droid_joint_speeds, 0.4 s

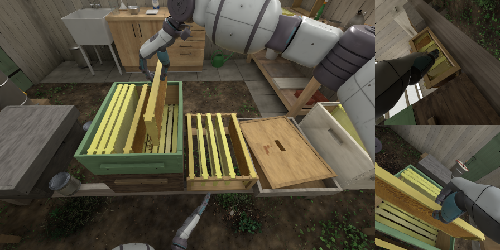R joints 115 23 -83 87 104 -63 -32, 741 120 1100, 7 -1 -100, -2 100 -1, 19, tips 21 41 153, 29 80 155, 6 80 154. L joints 36 31 -92 95 -85 -69 25, 421 18 581, 94 33 -3, -33 94 7, 35, tips 72 -128 92, 37 -177 120, 6 -190 126. Torso joints 464. Base. Head 0 49. Camera 203 0 1420, 66 0 -75, 0 -100 0

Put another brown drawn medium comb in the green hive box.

[0.02, -0.25, -0.04, -0.17, -0.05, 0.05, 0.08, 0.97, 0.000, 0.000, 0.000, 0.000, 0.000, 0.000, 0.000, 0.000, 0.000, 0.00, 0.00, 0.00, 0.01, 0.00, 0.00, -0.01, 0.71, 0.000, 0.000, 0.000, 0.000, 0.000, 0.000, 0.000, 0.000, 0.000, -0.002, 0.000, 0.000, 0.000, 0.00, 0.00]
